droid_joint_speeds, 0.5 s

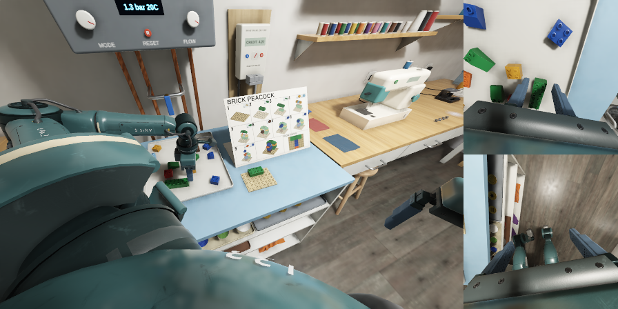R joints 99 41 -86 114 -79 96 -106, 394 -135 1008, 0 0 -100, 0 -100 0, 110. L joints 95 99 -113 123 -102 82 -12, 273 446 845, -8 7 -99, -61 -80 0, 46. Torso joints 364. Base. Head 43 42. Camera 90 57 1299, 54 51 -67, 68 -73 0

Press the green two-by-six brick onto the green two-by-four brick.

[0.00, 0.00, 0.00, 0.00, 0.00, 0.00, 0.00, 0.00, -0.07, 0.49, 0.00, 0.02, -0.03, -0.24, -0.51, 0.58, 0.000, 0.000, 0.000, 0.000, 0.00, 0.00]
